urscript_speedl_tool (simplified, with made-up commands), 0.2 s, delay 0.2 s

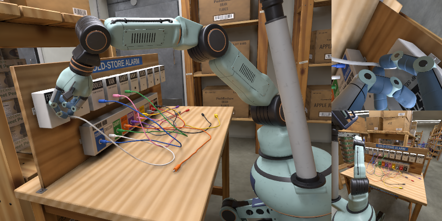R -309 150 615, -53 82 20, -77 -57 28, 18, tips 0 27 99, 8 -7 137, -11 -8 137. Base. Camera 371, -2 26 97, 100 8 0

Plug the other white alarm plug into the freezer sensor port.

speedl(in_tool([-0.003, -0.045, -0.026, 0.00, 0.00, 0.00]), a=5)
rq_move(230)
set_thumb([0.000, -0.002, -0.006])
set_index([0.000, 0.000, 0.000])
set_middle([0.000, 0.000, 0.000])
set_base([0.001, 0.000, 0.00])
